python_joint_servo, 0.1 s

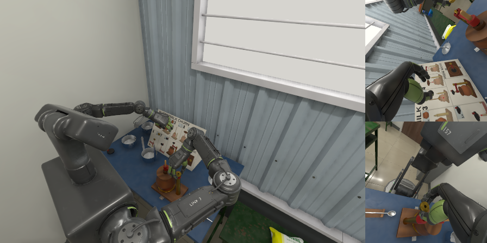R joints 89 14 -91 81 125 -97 -101, 382 -12 241, 0 0 -100, -99 17 0, 21, tips 15 27 124, 24 63 126, 5 64 125, -10 42 56, -22 42 51. L joints 82 70 -82 104 97 -40 -50, 541 276 280, 50 5 -87, -33 94 -13, 32, tips 15 -23 124, 23 -70 125, 7 -70 126, -10 -40 66, -22 -39 60. Torso joints 457. Base. Camera 6 -424 961, 56 59 -58, 73 -68 2
right.servo_j([1.545, 0.249, -1.591, 1.419, 2.180, -1.685, -1.771])
right.gripper.move(0.021)
right.move_thumb(0.015, 0.027, 0.124)
right.move_index(0.024, 0.063, 0.126)
right.move_middle(0.005, 0.064, 0.125)
right.move_ring(-0.010, 0.042, 0.056)
right.move_little(-0.022, 0.042, 0.051)
left.servo_j([1.425, 1.228, -1.425, 1.818, 1.688, -0.690, -0.868])
left.gripper.move(0.032)
left.move_thumb(0.015, -0.023, 0.124)
left.move_index(0.023, -0.070, 0.125)
left.move_middle(0.007, -0.070, 0.126)
left.move_ring(-0.010, -0.040, 0.066)
left.move_little(-0.022, -0.039, 0.060)
torso.move(0.457)
base.move(0.000, 0.000, 0.000)

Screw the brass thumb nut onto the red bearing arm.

right.servo_j([1.600, 0.129, -1.583, 1.271, 2.203, -1.819, -1.906])
right.gripper.move(0.007)
right.move_thumb(0.017, 0.045, 0.119)
right.move_index(0.022, 0.052, 0.123)
right.move_middle(0.005, 0.056, 0.122)
right.move_ring(-0.011, 0.042, 0.057)
right.move_little(-0.021, 0.041, 0.052)
left.servo_j([1.403, 1.227, -1.398, 1.819, 1.680, -0.698, -0.866])
left.move_middle(0.006, -0.071, 0.125)
left.move_little(-0.021, -0.039, 0.060)
